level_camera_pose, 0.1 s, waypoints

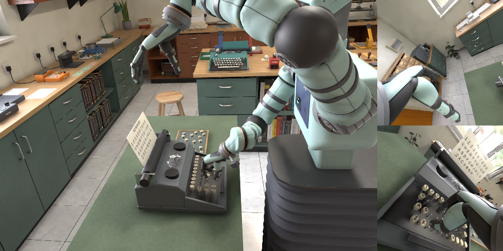R 36 658 863, -6 100 3, -93 -7 37, 11, tips 13 22 104, 13 56 106, 6 37 62. L -85 203 660, 0 100 0, 92 -1 39, 81, tips 13 10 103, 18 -89 104, 3 -90 105. Base. Camera 746, -3 46 89, 100 7 0
R509665466494600503407493537011t500500500i500500500m500500500 L479551415500600500592499539081t500500500i500500500m500500500 B500500500

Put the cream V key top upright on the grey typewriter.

R510663480495600502405495530011t500500501i500499500m500499500 L479551415500600500592500539081
